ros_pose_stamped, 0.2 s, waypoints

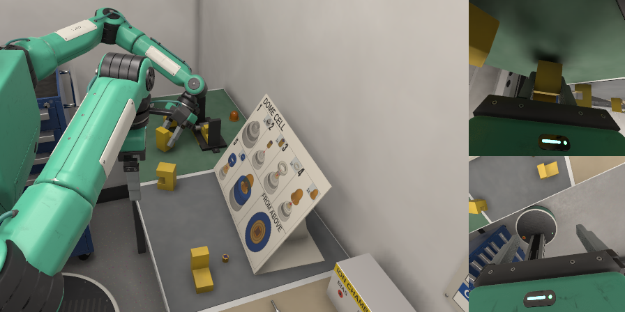R 421 -219 315, 0 0 -100, 0 -100 0, 110. L 478 286 36, -52 -48 -71, 67 -74 0, 40. Camera 483 -848 834, 16 78 -60, 99 -15 7
right_pose: {position: {x: 0.4211, y: -0.2189, z: 0.3153}, orientation: {x: 1.000, y: 0.000, z: -0.001, w: 0.001}}
right_gripper: {position: 0.1100}
left_pose: {position: {x: 0.4780, y: 0.2856, z: 0.0364}, orientation: {x: 0.862, y: 0.333, z: -0.357, w: 0.138}}
left_gripper: {position: 0.0399}

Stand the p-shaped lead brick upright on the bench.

right_pose: {position: {x: 0.4204, y: -0.2193, z: 0.3155}, orientation: {x: 1.000, y: 0.000, z: 0.000, w: 0.000}}
left_pose: {position: {x: 0.4778, y: 0.2854, z: 0.0343}, orientation: {x: 0.861, y: 0.332, z: -0.360, w: 0.140}}
left_gripper: {position: 0.0000}
